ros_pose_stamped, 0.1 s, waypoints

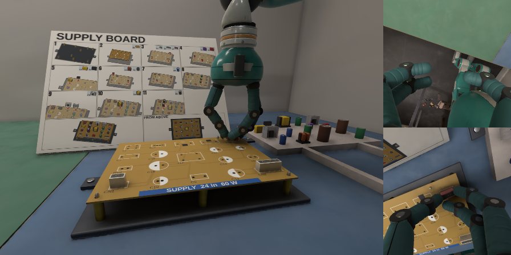R 489 -159 53, 1 0 -100, -33 -94 0, 6, tips 0 -15 144, 12 18 147, -12 -1 144. L 272 326 202, 0 1 -100, 28 -96 -1, 43, tips 0 31 130, 12 -29 130, -12 -29 131. Base. Head -11 15. Camera 186 -18 148, 95 -19 -26, -19 -98 0
right_pose: {position: {x: 0.4892, y: -0.1590, z: 0.0527}, orientation: {x: -0.986, y: 0.169, z: -0.002, w: 0.001}}
right_gripper: {position: 0.0063}
right_thumb: {thumb_x: 0.0000, thumb_y: -0.0150, thumb_z: 0.1445}
right_index: {index_x: 0.0115, index_y: 0.0177, index_z: 0.1467}
right_middle: {middle_x: -0.0115, middle_y: -0.0010, middle_z: 0.1440}
left_pose: {position: {x: 0.2719, y: 0.3262, z: 0.2024}, orientation: {x: -0.990, y: -0.139, z: 0.000, w: 0.003}}
left_gripper: {position: 0.0432}
left_thumb: {thumb_x: 0.0000, thumb_y: 0.0310, thumb_z: 0.1298}
left_index: {index_x: 0.0115, index_y: -0.0293, index_z: 0.1305}
left_middle: {middle_x: -0.0115, middle_y: -0.0294, middle_z: 0.1305}
base: {forward: 0.0000, left: 0.0000, turn_left: 0.000}
head: {pan: -0.196, tilt: 0.264}

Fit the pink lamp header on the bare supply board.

right_pose: {position: {x: 0.4892, y: -0.1590, z: 0.0500}, orientation: {x: -0.986, y: 0.168, z: -0.003, w: 0.001}}
right_gripper: {position: 0.0000}
right_thumb: {thumb_x: 0.0000, thumb_y: -0.0113, thumb_z: 0.1427}
right_index: {index_x: 0.0115, index_y: 0.0083, index_z: 0.1433}
right_middle: {middle_x: -0.0115, middle_y: -0.0005, middle_z: 0.1442}
left_pose: {position: {x: 0.2721, y: 0.3259, z: 0.2030}, orientation: {x: -0.990, y: -0.139, z: -0.002, w: -0.003}}
left_gripper: {position: 0.0424}
left_thumb: {thumb_x: 0.0000, thumb_y: 0.0309, thumb_z: 0.1298}
left_index: {index_x: 0.0115, index_y: -0.0289, index_z: 0.1304}
left_middle: {middle_x: -0.0115, middle_y: -0.0291, middle_z: 0.1308}
base: {forward: -0.0003, left: -0.0004, turn_left: 0.000}
head: {pan: -0.199, tilt: 0.265}
